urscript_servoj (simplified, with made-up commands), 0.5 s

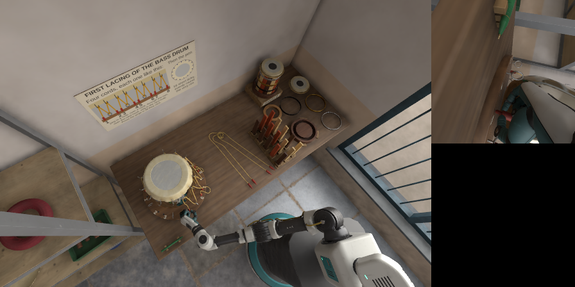R joints 47 3 37 -71 -62 25, 634 -419 37, -25 -84 -48, 95 -31 5, 2, tips 18 34 106, 18 57 108, 7 45 63, -10 43 57, -22 42 52. Torso joints 248. Base. Camera 560 -251 1405, -12 -36 -92, -97 25 3
servoj([0.8216, 0.0473, 0.6428, -1.2455, -1.0808, 0.4321])
rq_move(249)
set_thumb([0.018, 0.034, 0.106])
set_index([0.018, 0.057, 0.108])
set_middle([0.007, 0.045, 0.063])
set_ring([-0.010, 0.043, 0.057])
set_little([-0.022, 0.042, 0.052])
set_torso([0.248])
set_base([0.000, 0.000, 0.0000])

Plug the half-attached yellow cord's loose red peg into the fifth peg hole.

servoj([0.8266, 0.0492, 0.6161, -1.2567, -1.0728, 0.4556])
rq_move(255)
set_thumb([0.018, 0.039, 0.103])
set_index([0.019, 0.051, 0.105])
set_ring([-0.010, 0.043, 0.056])
set_little([-0.022, 0.042, 0.051])
set_base([0.000, 0.000, -0.0005])
